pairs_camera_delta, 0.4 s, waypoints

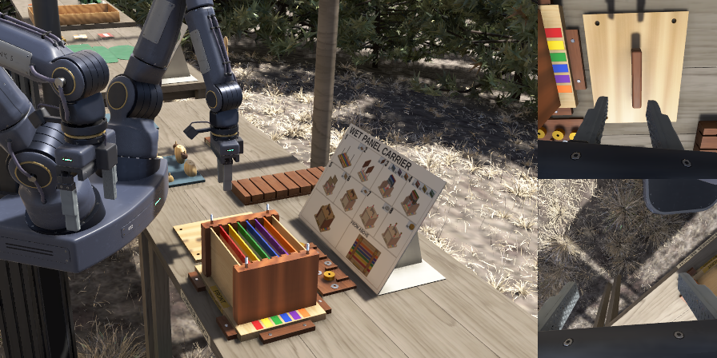R -292 46 1074, -2 91 41, 27 -39 88, 110. L -112 7 1640, -2 92 40, -31 -39 87, 42. Base. Camera 1629, 2 -91 -41

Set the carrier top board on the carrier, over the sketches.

R: position x=+1 y=+1 z=+0 | L: position x=-1 y=+34 z=+36 rotation rx=+0.5 ry=-6.0 rz=-2.5 | base forward=+0 left=+0 turn_left=+0.0
